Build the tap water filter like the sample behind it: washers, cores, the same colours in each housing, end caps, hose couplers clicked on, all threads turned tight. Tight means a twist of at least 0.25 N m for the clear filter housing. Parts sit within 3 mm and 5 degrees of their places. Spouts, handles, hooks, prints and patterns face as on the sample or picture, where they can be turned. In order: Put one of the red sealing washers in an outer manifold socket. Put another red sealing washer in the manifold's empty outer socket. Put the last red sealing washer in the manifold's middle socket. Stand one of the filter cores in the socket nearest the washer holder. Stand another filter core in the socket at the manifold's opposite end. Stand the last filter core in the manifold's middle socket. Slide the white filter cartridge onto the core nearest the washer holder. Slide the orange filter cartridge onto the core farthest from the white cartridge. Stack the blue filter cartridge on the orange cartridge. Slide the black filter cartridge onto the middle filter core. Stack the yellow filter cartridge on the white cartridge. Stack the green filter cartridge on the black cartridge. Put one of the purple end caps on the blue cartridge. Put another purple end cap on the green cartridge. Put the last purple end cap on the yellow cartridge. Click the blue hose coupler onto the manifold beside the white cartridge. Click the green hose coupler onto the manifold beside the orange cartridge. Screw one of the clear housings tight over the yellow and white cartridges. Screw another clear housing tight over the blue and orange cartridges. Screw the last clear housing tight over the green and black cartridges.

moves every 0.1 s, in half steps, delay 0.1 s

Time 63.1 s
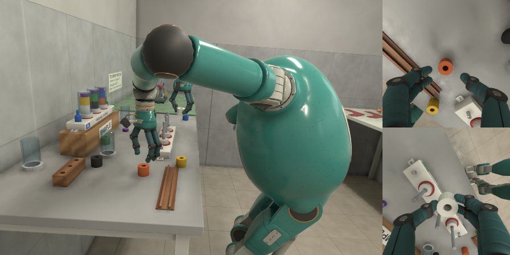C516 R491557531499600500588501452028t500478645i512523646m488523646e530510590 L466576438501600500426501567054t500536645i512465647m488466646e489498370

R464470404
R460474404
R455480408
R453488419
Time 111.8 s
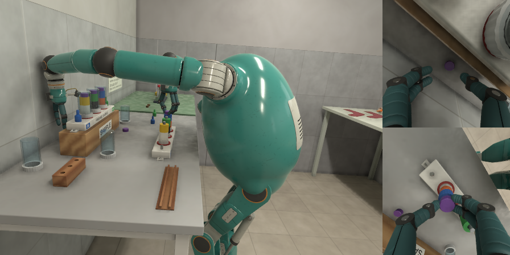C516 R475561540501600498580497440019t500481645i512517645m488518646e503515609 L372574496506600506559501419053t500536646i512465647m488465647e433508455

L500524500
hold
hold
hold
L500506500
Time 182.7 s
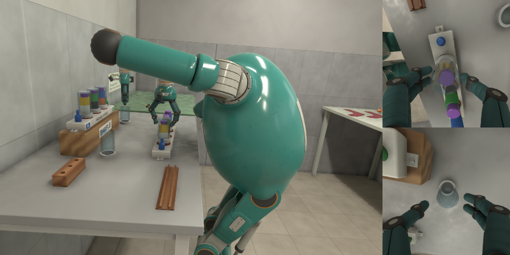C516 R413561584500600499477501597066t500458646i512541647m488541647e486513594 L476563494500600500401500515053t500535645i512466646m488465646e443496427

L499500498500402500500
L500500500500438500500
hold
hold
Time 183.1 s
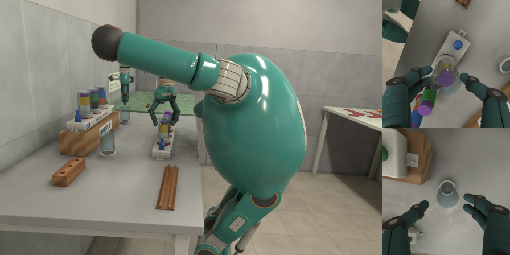C516 R413561584500600499477501597066t500458646i512541647m488541647e486513594 L476563494499600500412499452053t500535645i512466646m488465646e444494427

hold
L500500500500502500500t500495500i500505500m500505500
L500500500500506500500
L500500500500508500500
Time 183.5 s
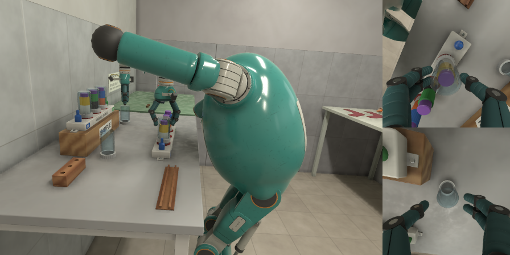C516 R413561584500600499477501597066t500458646i512541647m488541647e486513594 L476563494499600500412499452049t500533645i512467646m488467646e444494427

L500500500500514500500t500499500i500505500m500505500
L500500500500548500500t500498500i500502500m500502500
L500500500500586500500t500490498i500507499m500506499
L498500501500606500500t500483495i500512497m500511497e497510499
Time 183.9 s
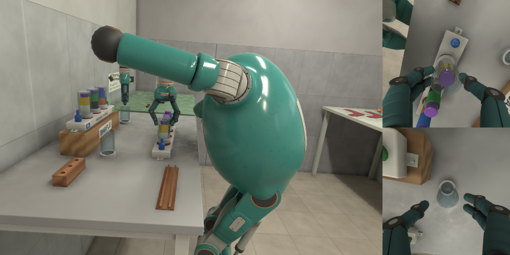C516 R413561584500600499477501597066t500458646i512541647m488541647e486513594 L476563494500600500403499476045t500532645i512470647m488470647e444495427

L498500501500610500500t500481495i500514497m500513497
L501500502500610500500t500481494i500515496m500515496
L501500502500608500500t500482495
L501500502500610500500e499508503
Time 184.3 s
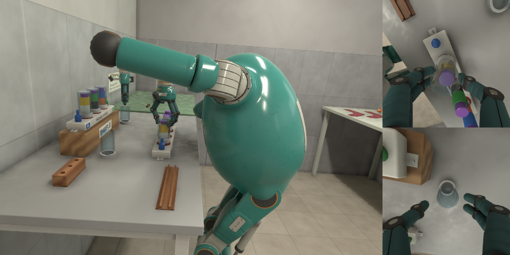C516 R413561584500600499477501597066t500458646i512541647m488541647e486513594 L476563494500600500415500553042t500530645i512471646m488471646e443498427

L501500502500610500500
L501500502500608500500
L503500501500610500500
L503500501501608502500
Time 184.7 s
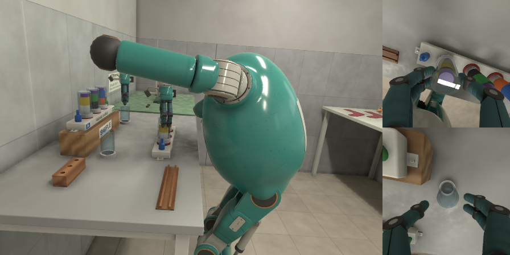C516 R413561584500600499477501597066t500458646i512541647m488541647e486513594 L476564494500600499480501598042t500529645i512471646m488471646e442500428

L503500501500610500500e498506501
L503500501500610500500
L503500501500610500500
L502500499500610500500
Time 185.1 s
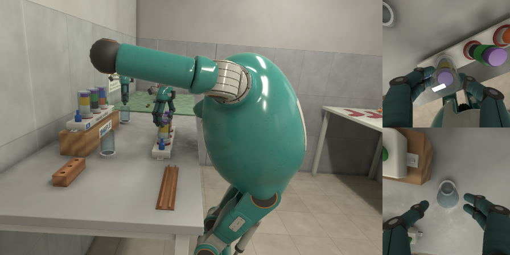C516 R413561584500600499477501597066t500458646i512541647m488541647e486513594 L476564494500600500557501582042t500529645i512470646m488471646e442502428

L502500499500610500500
L502500499500612500500e499508498
L502500499500610500500
L502500499500608500500
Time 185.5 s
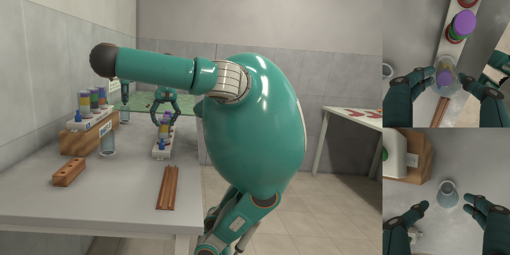C516 R413561584500600499477501597066t500458646i512541647m488541647e486513594 L476564494500600500599501515042t500529645i512470646m488471646e442505428

L502500499500610500500
L500500500500610500500
L500500500500610500500e499506498
L500500500500610500500
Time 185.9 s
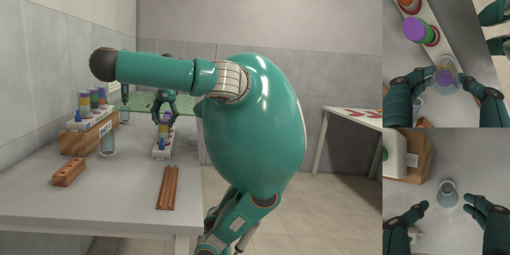C516 R413561584500600499477501597066t500458646i512541647m488541647e486513594 L476564494500600500579500439042t500529645i512471646m488471646e442508428

L500500500500610500500
L500500500500608500500
L500500500500600500500
L500500500500566500500
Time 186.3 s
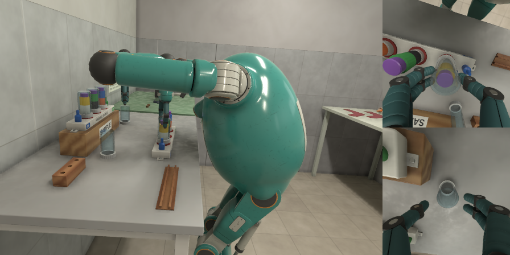C516 R413561584500600499477501597066t500458646i512541647m488541647e486513594 L476564494500600500511500401042t500529645i512471646m488471646e441510427

hold
hold
hold
L500500500500498500500t500491498i500508499m500507499
L500500500500490500500t500501500i500501500m500501500e500490500
